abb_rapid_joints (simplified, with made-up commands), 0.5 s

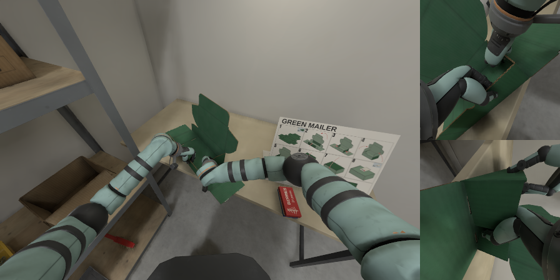R joints 70 23 -90 84 36 -89 75, 550 -47 26, 41 -55 -73, 81 59 0, 0, tips 15 34 103, 18 43 105, 3 42 105. L joints 43 24 -30 84 72 -79 5, 541 70 56, 1 0 -100, -59 81 -1, 0, tips 13 -34 103, 17 -43 105, 3 -44 104. Torso joints 263. Base. Head -3 39. Camera 132 -3 612, 71 -4 -71, -5 -100 1
T_ROB_R: MoveAbsJ [70.1,22.9,-90.1,83.8,36.1,-88.7,75.2], v10, fine, tool0;
T_ROB_R: g_MoveTo 0.0;
T_ROB_R: Set_thumb [15.0,34.2,102.8];
T_ROB_R: Set_index [18.0,43.4,105.0];
T_ROB_R: Set_middle [3.0,41.5,105.0];
T_ROB_L: MoveAbsJ [43.0,23.6,-30.4,83.7,71.8,-78.9,5.3], v10, fine, tool0;
T_ROB_L: g_MoveTo 0.0;
T_ROB_L: Set_thumb [13.0,-33.8,102.7];
T_ROB_L: Set_index [17.0,-42.7,104.5];
T_ROB_L: Set_middle [3.4,-43.8,104.0];
Set_torso [262.5];
Set_base [0.0,0.0,0.0];
Set_head [-2.8,38.9];

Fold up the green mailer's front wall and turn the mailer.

T_ROB_R: MoveAbsJ [69.9,22.4,-90.2,83.3,36.4,-89.5,75.1], v10, fine, tool0;
T_ROB_R: Set_thumb [18.4,66.3,82.3];
T_ROB_R: Set_index [15.1,20.4,91.2];
T_ROB_R: Set_middle [4.6,28.5,96.9];
T_ROB_L: MoveAbsJ [43.2,23.1,-30.6,82.6,71.3,-78.3,4.8], v10, fine, tool0;
T_ROB_L: Set_thumb [18.3,-64.6,84.2];
T_ROB_L: Set_index [16.0,-20.7,91.4];
T_ROB_L: Set_middle [4.5,-34.1,98.3];
Set_base [0.1,-0.1,0.0];
